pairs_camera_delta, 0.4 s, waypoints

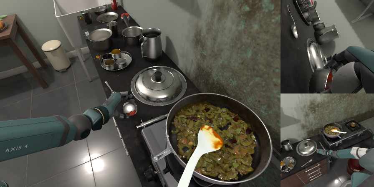R -48 59 674, 61 32 72, 19 -95 25, 50, tips 15 12 124, 22 76 126, 4 77 126. Camera 589, -10 -66 -74

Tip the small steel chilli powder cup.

position x=-5 y=+3 z=+6 rotation rx=-13.2 ry=+1.1 rz=-10.3 grip=-15 thumb thumb_x=+2 thumb_y=+23 thumb_z=-4 index index_x=-1 index_y=-14 index_z=-2 middle middle_x=+0 middle_y=-8 middle_z=-1
